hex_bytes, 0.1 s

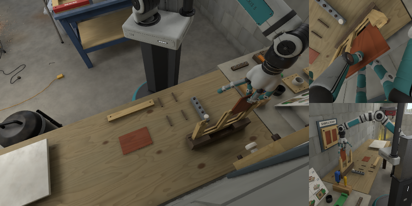R 337 561 347, -2 100 -2, 20 -2 -98, 8, tips 0 -2 146, 111 -36 129, 10 13 148, -8 16 148, -111 -36 130. Base. Camera 906, -6 86 50, 100 7 0

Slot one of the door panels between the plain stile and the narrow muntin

8037FB8C57FC7F1800FFF800800800800800800800800800800800800800800800800800800
